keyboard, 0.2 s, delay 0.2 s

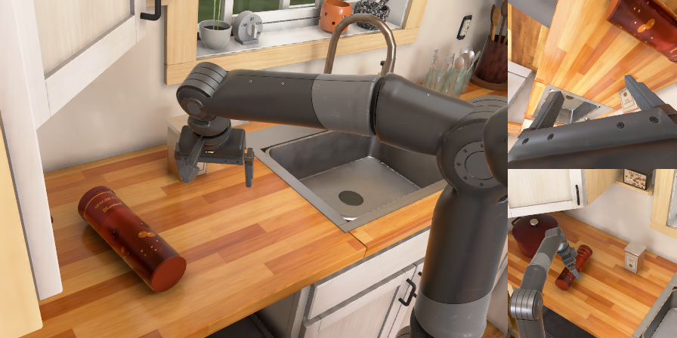R -13 536 756, 12 94 32, -99 9 10, 110. Camera 777, 6 56 83, 99 -11 0

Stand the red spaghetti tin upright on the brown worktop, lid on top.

> a4 f15 w2 k1 e8
